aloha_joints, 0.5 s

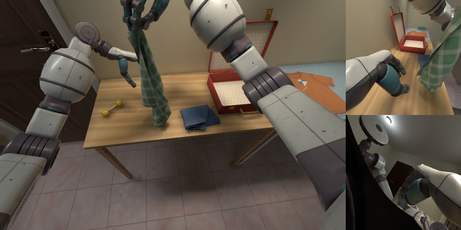R joints 92 18 -40 79 142 -97 -59, 632 44 429, -53 52 -67, -48 47 74, 0, tips 20 57 150, 28 69 154, 6 63 152. L joints 74 25 -28 83 85 -95 -15, 740 96 157, -45 -24 -86, -49 87 1, 35, tips 22 -30 153, 30 -85 155, 6 -85 155. Torso joints 435. Base. Head -6 54. Camera 210 -8 600, 59 -6 -81, -10 -99 0
[1.287, 0.445, -0.482, 1.449, 1.477, -1.658, -0.259, 0.29, 0.022, -0.030, 0.153, 0.030, -0.085, 0.155, 0.006, -0.085, 0.155, 1.606, 0.315, -0.704, 1.384, 2.472, -1.701, -1.033, 0.00, 0.020, 0.057, 0.150, 0.028, 0.069, 0.154, 0.006, 0.063, 0.152, 0.435, 0.000, 0.000, 0.000, -0.104, 0.942]

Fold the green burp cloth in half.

[1.287, 0.445, -0.482, 1.450, 1.477, -1.658, -0.259, 0.29, 0.022, -0.031, 0.153, 0.030, -0.086, 0.155, 0.006, -0.085, 0.154, 1.606, 0.314, -0.704, 1.384, 2.473, -1.701, -1.033, 0.00, 0.026, 0.081, 0.138, 0.029, 0.048, 0.144, 0.007, 0.058, 0.149, 0.435, 0.000, 0.000, 0.000, -0.105, 0.942]
